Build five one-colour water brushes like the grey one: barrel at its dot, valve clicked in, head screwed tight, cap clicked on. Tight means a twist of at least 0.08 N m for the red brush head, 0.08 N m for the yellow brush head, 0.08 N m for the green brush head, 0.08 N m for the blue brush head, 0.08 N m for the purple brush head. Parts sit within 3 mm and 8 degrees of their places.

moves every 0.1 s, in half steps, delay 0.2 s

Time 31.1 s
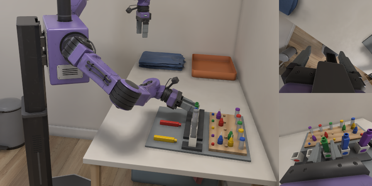C523 R569654584592535481480500402032e491613518 L507603716500600500531500405094e426547738

R462478495443466546500e489462474
R452472489432454556500e483456468
R447472482428446560500e481450469
R447478474430438560500e475446465
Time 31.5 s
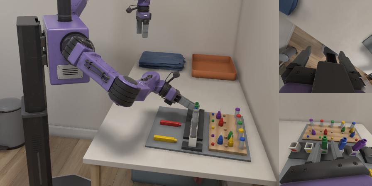C523 R564652583586549484497473404035e490608515 L507603716500600500531500405094e426547738

R449482466434432560500e469450465
R453488457440428560500
R457490451444422558500
R460496445450418558500
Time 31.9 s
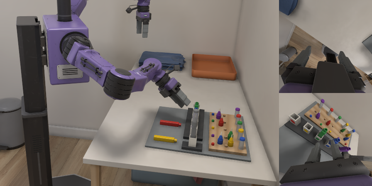C523 R554648578567574488551444435035e484598508 L507604716500600500531500405094e426547738

R462500443456412555500
R464506441462410555500
R466508441468406553500
R470512441474402553500
